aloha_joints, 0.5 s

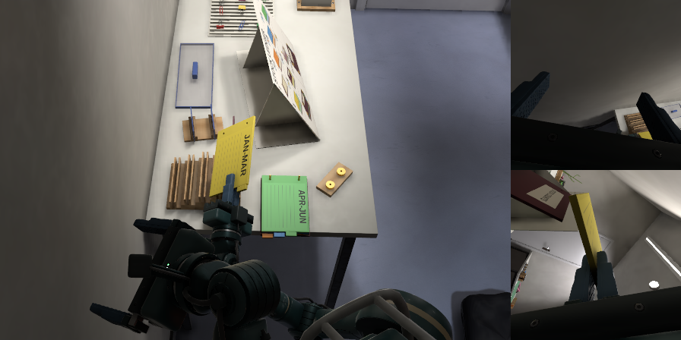R joints 34 0 -15 108 -80 -81 -94, 521 -334 247, 44 -89 15, 57 40 72, 5. L joints 162 9 -94 50 100 -99 53, 411 91 651, 85 4 -52, 16 -97 17, 110. Torso joints 265. Base. Camera 99 300 1331, 29 -51 -81, -86 -51 1
[2.834, 0.165, -1.648, 0.866, 1.747, -1.727, 0.933, 1.00, 0.598, -0.006, -0.254, 1.891, -1.392, -1.411, -1.645, 0.05, 0.265, 0.000, 0.000, 0.000]

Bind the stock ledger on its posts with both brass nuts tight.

[2.834, 0.164, -1.648, 0.863, 1.747, -1.727, 0.932, 1.00, 0.279, 0.029, -0.074, 2.268, -1.227, -1.369, -1.061, 0.00, 0.265, 0.000, 0.000, 0.000]
